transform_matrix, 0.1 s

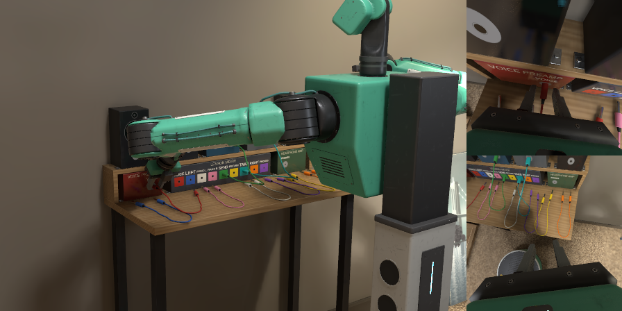R 433 -331 282, 44 16 -88, 34 -94 0, 37. L 765 295 49, 63 1 -77, 0 -100 -1, 34. Base. Camera -1108 1249 632, 80 -55 -22, -56 -83 1
right matrix: 0.833 0.337 0.439 0.433 0.298 -0.942 0.157 -0.331 0.466 0.000 -0.885 0.282; gripper: 0.037
left matrix: 0.774 -0.002 0.634 0.765 -0.007 -1.000 0.006 0.295 0.634 -0.008 -0.774 0.049; gripper: 0.034
base: 0.000 0.000 0.000

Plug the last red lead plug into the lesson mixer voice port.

right matrix: 0.833 0.337 0.440 0.433 0.298 -0.942 0.157 -0.331 0.467 0.001 -0.884 0.282
left matrix: 0.773 -0.001 0.634 0.762 -0.005 -1.000 0.005 0.295 0.634 -0.008 -0.773 0.052
